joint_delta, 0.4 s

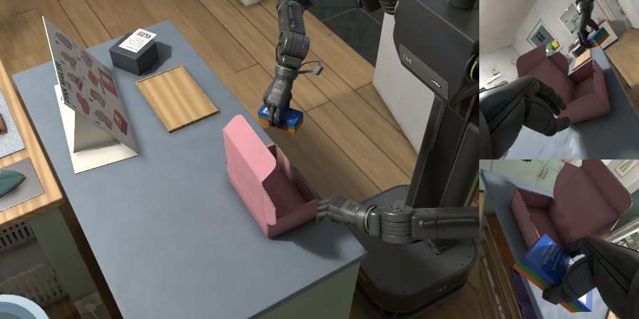R joints 59 59 -66 126 56 -65 35, 465 -151 981, -1 0 -100, 85 53 -1, 47, tips 12 9 104, 20 69 105, 5 69 105, -9 35 47, -18 35 43. L joints 52 63 -61 96 125 -41 -62, 531 198 982, 17 -40 -90, -38 82 -43, 11, tips 13 -28 104, 18 -52 105, 3 -52 105, -10 -52 102, -23 -54 92. Torso joints 757. Base. Camera 1042 832 2089, -27 -61 -75, -89 46 -5

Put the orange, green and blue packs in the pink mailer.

R615251371351364369793485t502518498i499491499m501491498r500500500l500500500 L425412603354642461301501t500501500i500500500m500500500r500500500l500500500 B500500500
